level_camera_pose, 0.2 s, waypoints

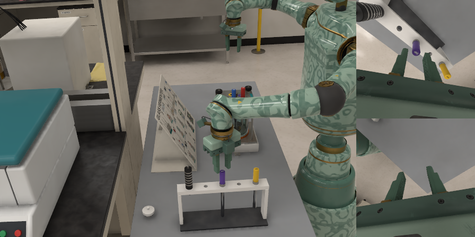R 229 641 1767, 0 100 0, -88 0 48, 44. L 96 748 978, 0 100 -1, 87 0 49, 32. Base. Camera 982, -3 50 87, 100 6 0
R557660692500600500412500548044 L524687494500600499587500549032 B500500500

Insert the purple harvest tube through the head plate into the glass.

R557660692500600500413500549044 L524695495500600500587500549038
